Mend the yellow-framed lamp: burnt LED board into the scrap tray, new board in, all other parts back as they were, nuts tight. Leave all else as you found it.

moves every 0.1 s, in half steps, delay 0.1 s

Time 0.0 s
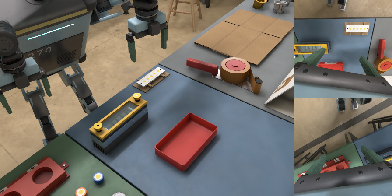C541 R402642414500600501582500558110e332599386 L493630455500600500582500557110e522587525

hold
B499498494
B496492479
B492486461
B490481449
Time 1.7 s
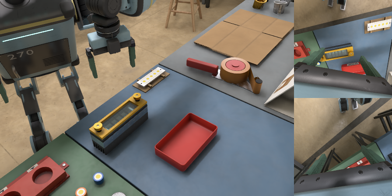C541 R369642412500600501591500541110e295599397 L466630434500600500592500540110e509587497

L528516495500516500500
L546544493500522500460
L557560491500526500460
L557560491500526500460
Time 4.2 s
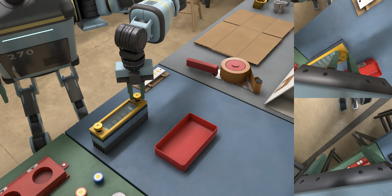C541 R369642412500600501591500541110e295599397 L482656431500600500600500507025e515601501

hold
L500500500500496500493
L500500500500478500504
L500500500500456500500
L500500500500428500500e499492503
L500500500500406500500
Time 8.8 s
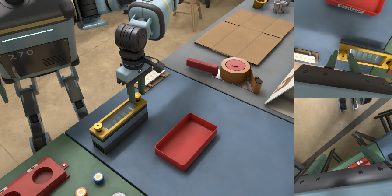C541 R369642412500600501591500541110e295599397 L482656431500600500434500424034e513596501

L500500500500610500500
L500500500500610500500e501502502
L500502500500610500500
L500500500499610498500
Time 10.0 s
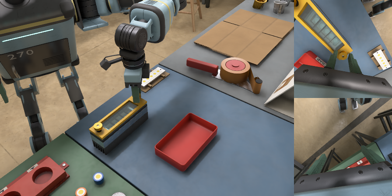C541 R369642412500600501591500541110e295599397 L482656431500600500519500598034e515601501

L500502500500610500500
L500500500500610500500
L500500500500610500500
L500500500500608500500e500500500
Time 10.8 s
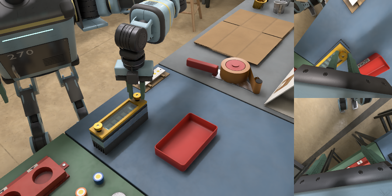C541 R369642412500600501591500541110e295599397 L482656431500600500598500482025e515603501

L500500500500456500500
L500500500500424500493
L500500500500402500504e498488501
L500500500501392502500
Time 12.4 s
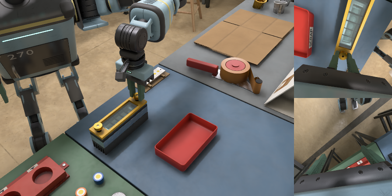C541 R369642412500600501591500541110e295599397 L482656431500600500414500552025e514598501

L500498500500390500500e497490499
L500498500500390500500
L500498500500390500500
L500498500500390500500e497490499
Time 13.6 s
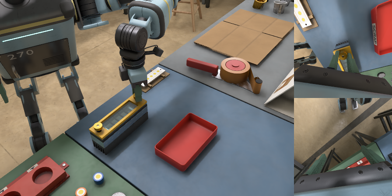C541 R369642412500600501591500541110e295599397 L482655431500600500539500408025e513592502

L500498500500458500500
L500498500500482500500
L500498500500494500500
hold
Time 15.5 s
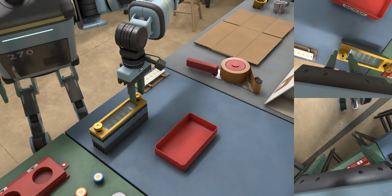C541 R369642412500600501591500541110e295599397 L482655431500600500435500424034e513595501

L500500500500610500500
L500502500500610500500e502508499
L500500500500610500500
L500500500499608498500
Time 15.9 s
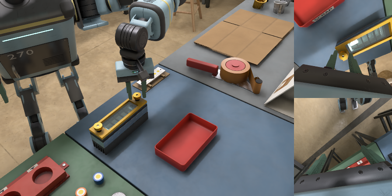C541 R369642412500600501591500541110e295599397 L482655431500600500401500488034e514597501

L500500500499608498500e501502502
L500500500500610500500
L500500500500610500500
L500500500500610500500
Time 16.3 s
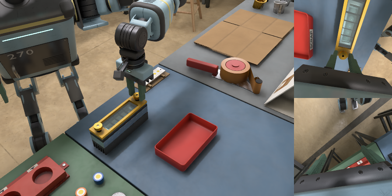C541 R369642412500600501591500541110e295599397 L482655431500600500431500573034e514598501

L500500500500610500500e501502502
L500500500500610500500
L500500500500608500500
L500500500499608498500
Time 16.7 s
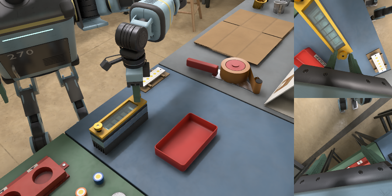C541 R369642412500600501591500541110e295599397 L482655431499600500508500600034e514600501

L500500500499610498500e501504502
L500500500502610499500
L500500500502610499500
L500500500500610500500e501502502
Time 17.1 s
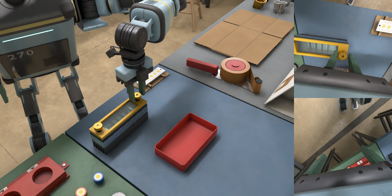C541 R369642412500600501591500541110e295599397 L482655431500600500579500561034e515602501

L500500500500610500500
L500500500500604500486
L500502500500574500500
L500500500500538500500
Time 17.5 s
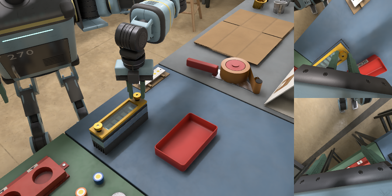C541 R369642412500600501591500541110e295599397 L482655431500600500600500493027e515603501

L500500500500496500500
L500500500500458500500e499490503
L500500500500424500493
L500500500500400500504
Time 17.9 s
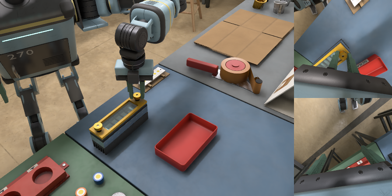C541 R369642412500600501591500541110e295599397 L482655431500600500600500500025e515603501

L500500500500392500500
L500500500500392500500e498490501
L500500500500390500500
L500500500500390500500
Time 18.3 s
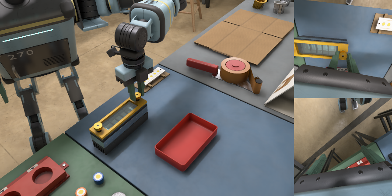C541 R369642412500600501591500541110e295599397 L482655431500600500569500573025e515601501

L500500500500390500500e499490503
L500500500500390500500
L500500500500390500500
L500500500500390500500
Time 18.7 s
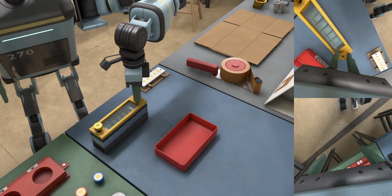C541 R369642412500600500591500541110e295599397 L482655431500600500502500600025e514600501

L500500500498392501500e498492501
L500500500498392501500
L500500500500390500500
L500500500500390500500e498490501
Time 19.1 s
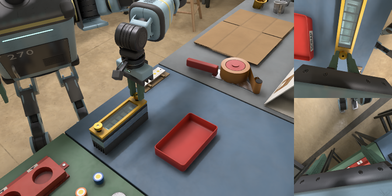C541 R369642412500600501591500541110e295599397 L482655431500600500421500561025e514599501

L500498500500390500500
L500498500500390500500e498490501
L500498500500390500500
L500498500498390501500e497486502
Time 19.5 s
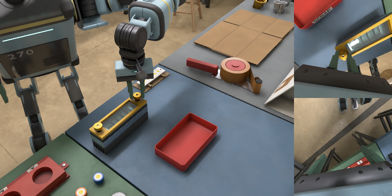C541 R369642412500600501591500541110e295599397 L482655431500600500402500482025e514597501

L500498500498390501500
L500498500501390502500
L500498500501390502500
L500498500500390500500e497490499
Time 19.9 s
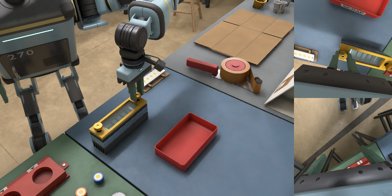C541 R369642412500600501591500541110e295599397 L482655431500600500448500415025e513595501

L500498500500392500500
L500498500500390500500e497486502
L500498500500390500500
L500498500500396500500
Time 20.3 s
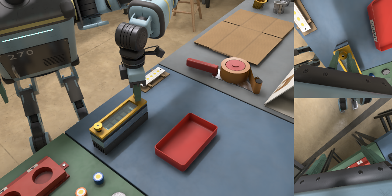C541 R369642412500600501591500541110e295599397 L482655431500600500529500404025e513593501

L500498500500426500500
L500498500500458500500
L500498500500480500500
Le497492499
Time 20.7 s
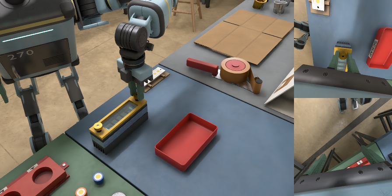C541 R369642412500600501591500541110e295599397 L482655431500600500569500427025e512592501

hold
hold
L500498500500524500510
L500498500500550500500
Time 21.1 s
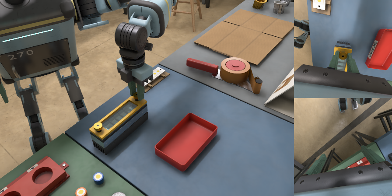C541 R369642412500600501591500541110e295599397 L482655431500600500571500429025e512591502

L500502500500578500500
L500502500500600500500e503508501
L501500502500608500500
L500500500499608498500
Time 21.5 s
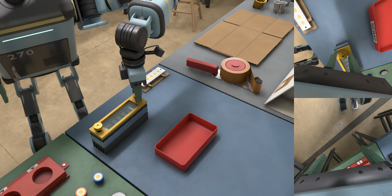C541 R369642412500600501591500541110e295599397 L482655431500600500512500401035e513593501

L500502500499608498500e502508499
L500500500500610500500
L500500500500610500500
L500502500500610500500e503508501
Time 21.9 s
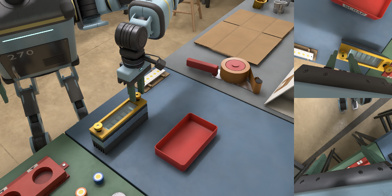C541 R369642412500600501591500541110e295599397 L482655431500600500443500418035e513595501

L500500500500610500500
L500500500499610498500
L500500500499608498500e501504502
L500500500500608500500
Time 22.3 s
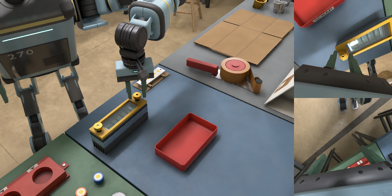C541 R369642412500600501591500541110e295599397 L482655431500600500401500488035e514597501

L500500500500610500500
L502500499500610500500e502508499
L500502500500610500500
L500500500500610500500
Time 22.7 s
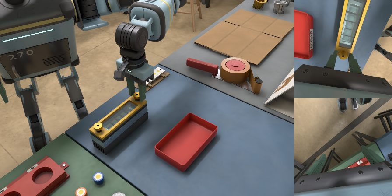C541 R369642412500600501591500541110e295599397 L482655431500600500431500573035e514599501

L501502502502610499500e501502502
L500500500499610498500
L497498499500610500500
L500500500500608500500
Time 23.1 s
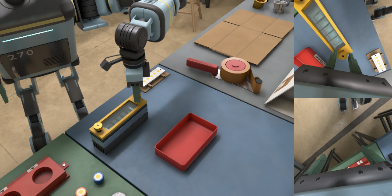C541 R369642412500600501591500541110e295599397 L482655431500600500498500600035e514600501

L502502499500608500500e501502502
L500500500500610500500
L500498500500610500500
L500500500500610500500
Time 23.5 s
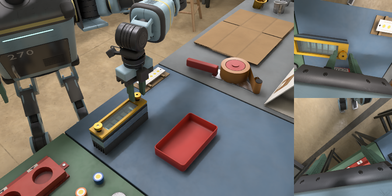C541 R369642412500600501591500541110e295599397 L482655431500600500580500561035e515601501

L500502500499610498500e500500500
L500502500499604498485
L500500500500574500500
L500500500500538500500
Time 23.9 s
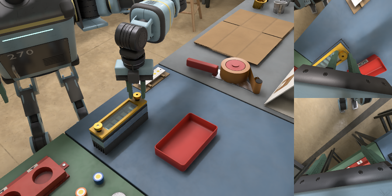C541 R369642412500600501591500541110e295599397 L482655431500600500599500487025e515602501

L500500500500496500500
L500500500500458500500
L500500500500424500495
L500500500500400500500e498488501
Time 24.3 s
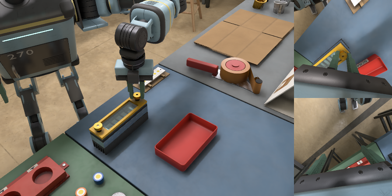C541 R369642412500600501591500541110e295599397 L482655431500600500600500500023e515603501

L500500500501392502500
L500500500501392502500
L500500500500392500500
L500500500500390500500e498490501
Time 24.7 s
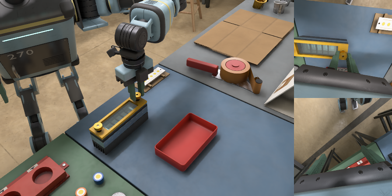C541 R369642412500600501591500541110e295599397 L482655431500600500576500565023e515602501

L500500500500390500500
L500500500500390500500
L500500500500390500500e499490503
L500500500500390500500
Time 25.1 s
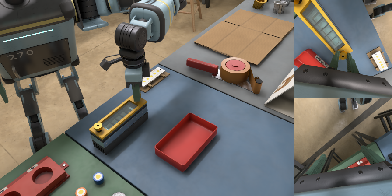C541 R369642412500600501591500541110e295599397 L482655431500600500492500600023e514600501

L500500500498390501500
L500500500498390501500e499494503
L500500500500390500500
L500500500500390500500
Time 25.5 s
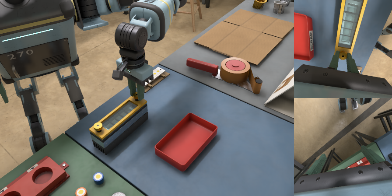C541 R369642412500600501591500541110e295599397 L482655431500600500420500561023e514598501

L500500500500390500500e497490499
L500500500500390500500
L500500500500390500500
L500500500500390500500e498490501
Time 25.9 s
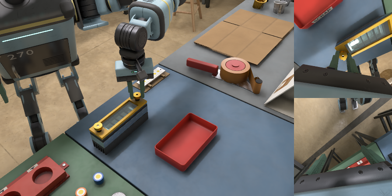C541 R369642412500600501591500541110e295599397 L482655431500600500402500481023e514597501

L500500500498392501500
L500500500498392501500e497486502
L500500500500390500500
L500498500501390502500
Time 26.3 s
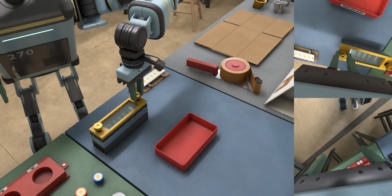C541 R369642412500600501591500541110e295599397 L482655431500600500439500421023e513594501

L500498500498390501500
L500498500500390500500e497490499
L500498500500390500500
L500498500500396500500e496486501
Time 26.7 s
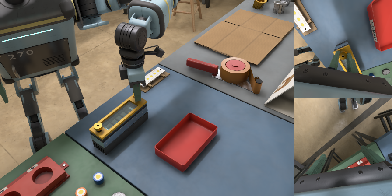C541 R369642412500600501591500541110e295599397 L482655431500600500529500404023e513593501

L500498500500424500500
L500498500500458500500
L500498500500482500500
hold
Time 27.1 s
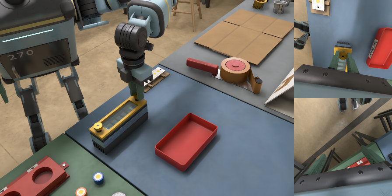C541 R369642412500600501591500541110e295599397 L482655431500600500570500429023e512591501

hold
L500500500500522500511
L500500500500548500500
L500500500500574500500
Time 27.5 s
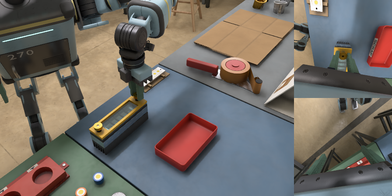C541 R369642412500600501591500541110e295599397 L482655431500600500566500425023e512591501

L500500500500594500500e502506499
L500500500500604500500
L500500500500606500500
L500502500500604500500e502508499
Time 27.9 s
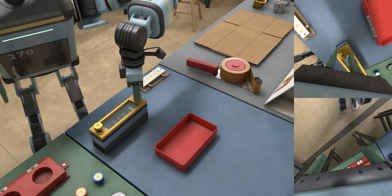C541 R369642412500600501591500541110e295599397 L482655431500600500495500400034e513593501

L500500500500604500500
L500500500500604500500
L501500502500606500500e502508499
L500500500500606500500
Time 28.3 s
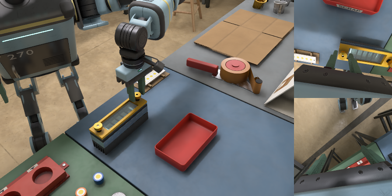C541 R369642412500600501591500541110e295599397 L482655431500600500425500434034e514596501

L500500500500604500500
L500502500500604500500e502504503
L500502500499604498500
L500500500499604498500
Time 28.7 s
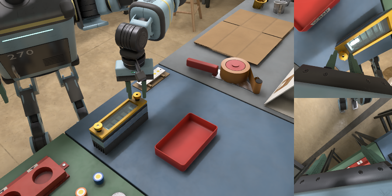C541 R369642412500600501591500541110e295599397 L482655431500600500400500498034e514597501

L500500500500606500500
L500500500500606500500e501502502
L500500500500604500500
L500500500500604500500
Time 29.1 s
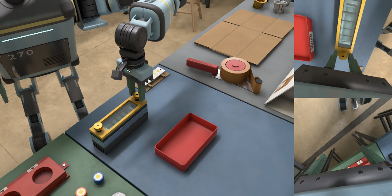C541 R369642412500600501591500541110e295599397 L482655431500600500436500577034e514599501

L500500500500604500500
L500500500500606500500e501502502
L500500500502606499500
L500500500502604499500
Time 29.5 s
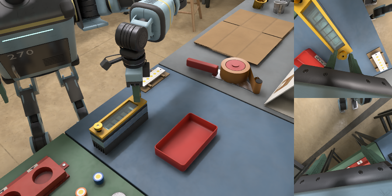C541 R369642412500600501591500541110e295599397 L482655431500600500501500600034e515600501

L500502500500598500486
L500500500500572500500
L500500500500538500500e499498498
L500500500500496500500
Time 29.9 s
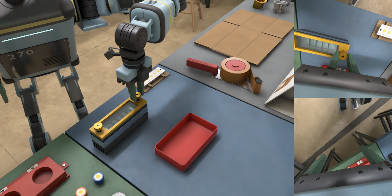C541 R369642412500600501591500541110e295599397 L482655431500600500565500576025e515602501

L500500500500460500500
L500500500500428500494
L500500500500406500500e498490501
L500500500500398500500
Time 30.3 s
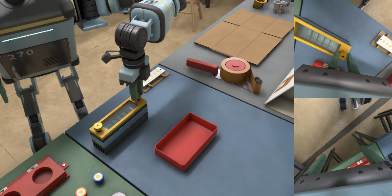C541 R369642412500600501591500541110e295599397 L482655431500600500535500594024e515601501

L500500500500398500500
L500500500500396500500e499492503
L500500500500396500500
L500500500500396500500
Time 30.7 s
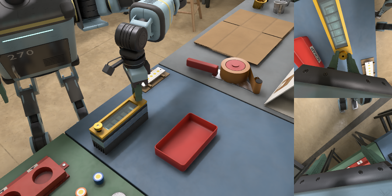C541 R369642412500600501591500541110e295599397 L482655431500600500458500591024e514599501

L500500500500396500500e498490501
L500500500500396500500
L500500500500396500500
L500500500498398501500
